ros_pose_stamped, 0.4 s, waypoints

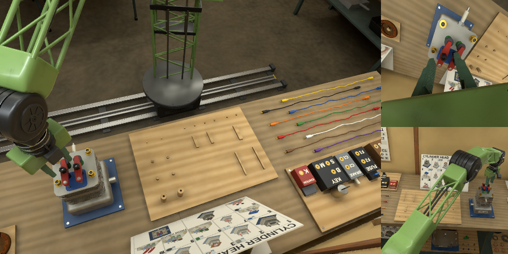R 1086 -312 256, 0 0 -100, -83 56 0, 41. Base. Camera 1339 -40 864, -53 9 -85, 4 100 9
pose: {position: {x: 1.0858, y: -0.3123, z: 0.2559}, orientation: {x: 0.467, y: -0.884, z: 0.000, w: 0.001}}
gripper: {position: 0.0408}
base: {forward: 0.0000, left: 0.0000, turn_left: 0.000}

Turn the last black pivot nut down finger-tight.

pose: {position: {x: 1.0665, y: -0.3184, z: 0.3206}, orientation: {x: 0.565, y: -0.825, z: 0.001, w: 0.000}}
gripper: {position: 0.1021}
base: {forward: 0.0001, left: -0.0001, turn_left: 0.000}
